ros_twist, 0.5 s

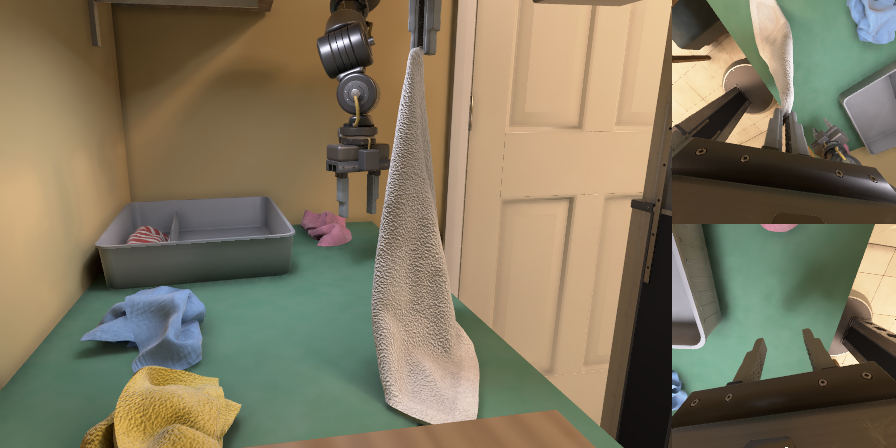R 430 -205 112, 0 0 -100, -93 -36 0, 51. L 397 35 376, 0 0 -100, 72 -69 0, 6. Base. Camera 617 674 301, -16 -96 -24, -99 16 0

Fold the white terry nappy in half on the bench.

right_twist: {linear: {x: -0.008, y: 0.049, z: -0.002}, angular: {x: 0.16, y: 0.03, z: -0.14}}
right_gripper: {position: 0.051}
left_twist: {linear: {x: 0.000, y: 0.000, z: 0.000}, angular: {x: 0.00, y: 0.00, z: 0.00}}
left_gripper: {position: 0.005}
cmd_vel: {linear: {x: 0.000, y: 0.000}, angular: {z: 0.000}}
